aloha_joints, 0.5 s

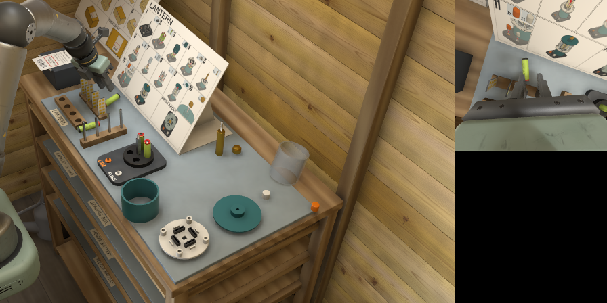R joints -29 28 15 100 -35 40 42, 523 337 92, 40 0 -92, 38 -91 16, 25. Torso joints 515. Camera -62 -975 1100, 48 58 -66, 81 -58 8
[-0.512, 0.492, 0.254, 1.742, -0.619, 0.696, 0.731, 0.23, 0.515]

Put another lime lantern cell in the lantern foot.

[-0.571, 0.538, 0.191, 1.785, -0.699, 0.580, 0.861, 0.23, 0.515]
